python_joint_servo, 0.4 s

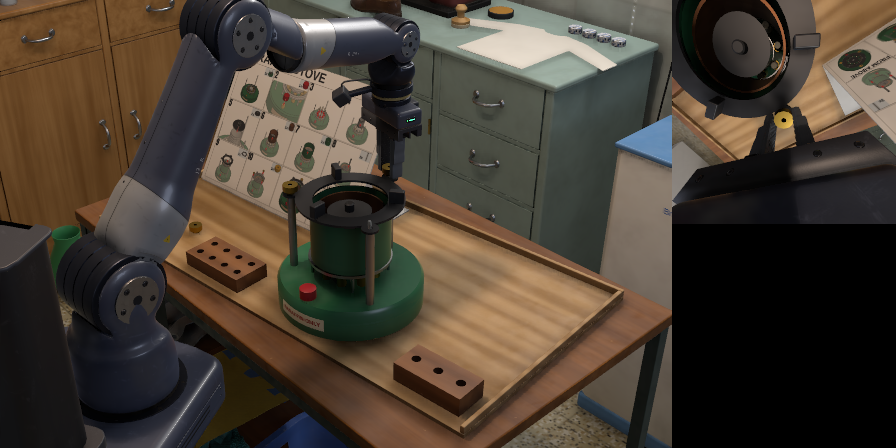R joints 27 42 60 0 78 -166, 547 -242 228, 0 0 -100, 65 76 0, 25. Torso joints 505. Base. Camera -803 -616 946, 81 28 -51, 32 -95 -2
arm.servo_j([0.463, 0.732, 1.048, 0.001, 1.364, -2.897])
arm.gripper.move(0.025)
torso.move(0.505)
base.move(0.000, 0.000, 0.000)

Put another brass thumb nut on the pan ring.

arm.servo_j([0.463, 0.733, 1.050, -0.001, 1.362, -2.427])
arm.gripper.move(0.019)
